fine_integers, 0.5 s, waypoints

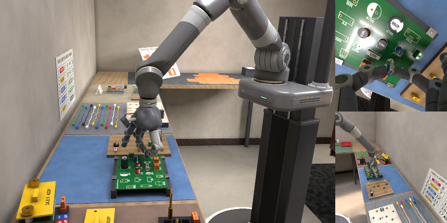R 642 46 55, 1 -3 -100, 17 -99 3, 12, tips 0 -20 158, 30 105 171, 0 16 160, -30 105 171. Base. Camera 1043 994 518, -43 -85 -29, -90 44 3
64179,4582,5523,30960,2600,73,1207,0,-1977,15781,3034,10497,17125,0,1561,15994,-3034,10497,17114,0,0,0

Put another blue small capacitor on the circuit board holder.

64104,4664,4253,30947,2754,56,0,0,-1766,15705,3034,10489,17132,0,1181,15833,-3034,10490,17121,0,0,-1
